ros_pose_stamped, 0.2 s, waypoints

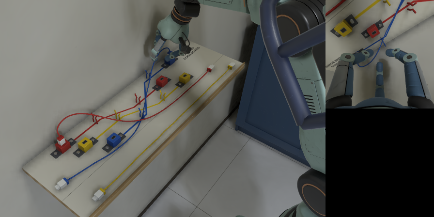R 550 -174 102, 38 10 -92, 82 42 38, 34, tips 0 -25 146, 22 12 147, -21 12 147. Base. Camera 65 558 728, 39 -60 -70, -84 -55 0
pose: {position: {x: 0.5502, y: -0.1736, z: 0.1019}, orientation: {x: 0.517, y: 0.832, z: 0.145, w: 0.136}}
gripper: {position: 0.0337}
thumb: {thumb_x: 0.0000, thumb_y: -0.0251, thumb_z: 0.1464}
index: {index_x: 0.0216, index_y: 0.0123, index_z: 0.1467}
middle: {middle_x: -0.0213, middle_y: 0.0124, middle_z: 0.1466}
base: {forward: 0.0000, left: 0.0000, turn_left: 0.000}

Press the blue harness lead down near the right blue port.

pose: {position: {x: 0.5502, y: -0.1761, z: 0.0997}, orientation: {x: 0.513, y: 0.835, z: 0.143, w: 0.138}}
gripper: {position: 0.0334}
index: {index_x: 0.0220, index_y: 0.0128, index_z: 0.1468}
middle: {middle_x: -0.0211, middle_y: 0.0122, middle_z: 0.1465}
base: {forward: 0.0001, left: 0.0000, turn_left: 0.000}
